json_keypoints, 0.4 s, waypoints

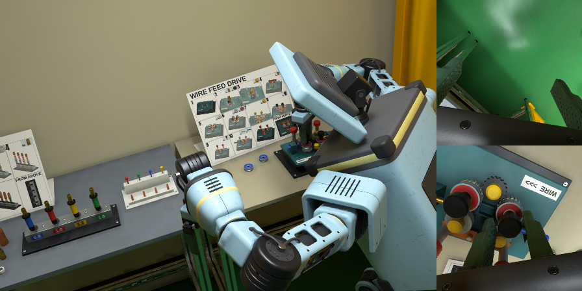R 407 -265 113, -2 1 -100, 7 100 0, 33. L 373 421 249, 0 0 -100, 0 100 0, 110. Base. Camera -248 1123 1118, 51 -67 -54, -84 -53 -14
{"right": {"points": [409.1, -265.9, 233.5, 405.1, -291.7, 113.4, 408.8, -238.6, 113.6]}, "left": {"points": [373.2, 420.7, 368.6, 373.2, 485.7, 248.6, 373.3, 355.7, 248.6]}, "base": [0.0, 0.0, 0.000]}

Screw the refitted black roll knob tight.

{"right": {"points": [409.1, -264.9, 232.9, 409.9, -291.3, 112.9, 403.3, -238.5, 113.0]}, "left": {"points": [373.1, 420.8, 368.3, 373.1, 485.8, 248.3, 373.2, 355.8, 248.3]}, "base": [0.0, -0.1, 0.000]}
